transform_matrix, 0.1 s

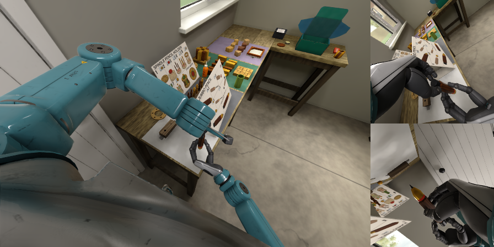R 378 89 170, 86 47 22, -47 88 -2, 17, tips 15 29 124, 23 61 125, 6 62 125. L 386 90 245, 0 0 -100, -99 -13 0, 26, tips 15 -26 124, 23 -67 125, 7 -67 125. Base. Head 25 53. Camera 102 31 669, 54 25 -80, 42 -91 0
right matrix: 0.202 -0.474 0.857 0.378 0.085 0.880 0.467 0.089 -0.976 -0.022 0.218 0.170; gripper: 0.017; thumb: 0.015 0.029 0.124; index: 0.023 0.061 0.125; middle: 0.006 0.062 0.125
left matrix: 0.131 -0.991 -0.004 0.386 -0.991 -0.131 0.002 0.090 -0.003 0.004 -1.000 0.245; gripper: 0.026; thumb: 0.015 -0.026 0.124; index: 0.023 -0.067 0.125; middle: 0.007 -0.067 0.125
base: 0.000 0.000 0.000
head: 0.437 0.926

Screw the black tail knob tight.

right gripper: 0.003; thumb: 0.016 0.049 0.117; index: 0.022 0.051 0.122; middle: 0.005 0.053 0.121
left matrix: 0.022 -1.000 -0.004 0.387 -1.000 -0.022 0.002 0.091 -0.003 0.004 -1.000 0.245; gripper: 0.019; thumb: 0.015 -0.030 0.124; index: 0.023 -0.062 0.125; middle: 0.007 -0.063 0.125
head: 0.436 0.925
